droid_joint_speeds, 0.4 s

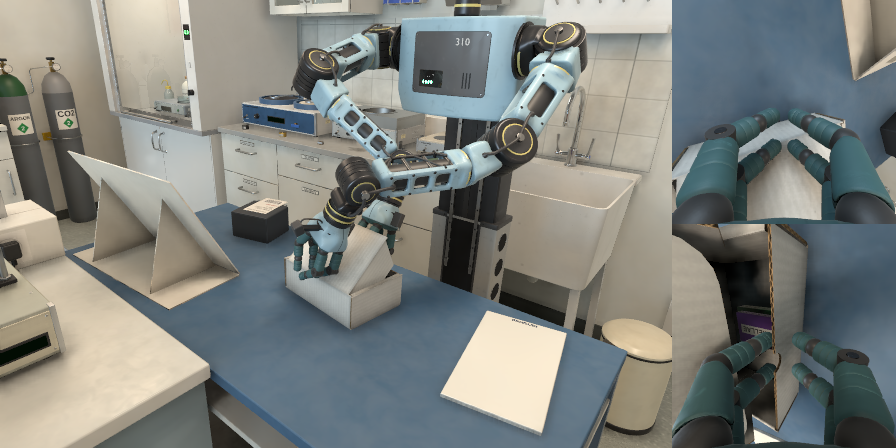R joints 82 2 -127 96 46 -67 -57, 423 8 945, 47 -6 -88, -87 10 -48, 16, tips 19 -16 131, 19 16 131, -19 16 131, -19 -16 131. L joints 48 4 -47 51 54 -68 104, 584 -10 975, 13 -44 -89, -26 -88 40, 7, tips 18 11 131, 19 -12 131, -19 -10 131, -19 12 131. Torso joints 888. Base. Camera 1162 582 1407, -69 -62 -38, -67 74 1

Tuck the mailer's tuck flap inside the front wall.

[0.00, 0.00, 0.01, 0.00, 0.01, 0.00, -0.01, 0.87, 0.000, 0.006, 0.000, 0.000, -0.005, 0.000, 0.000, -0.006, 0.000, 0.000, 0.006, 0.000, 0.00, 0.00, 0.00, 0.00, 0.00, 0.00, 0.00, 0.94, 0.000, 0.000, 0.000, 0.000, 0.000, 0.000, 0.000, -0.005, 0.000, 0.000, 0.000, 0.000, 0.000, 0.000, 0.000, 0.000]
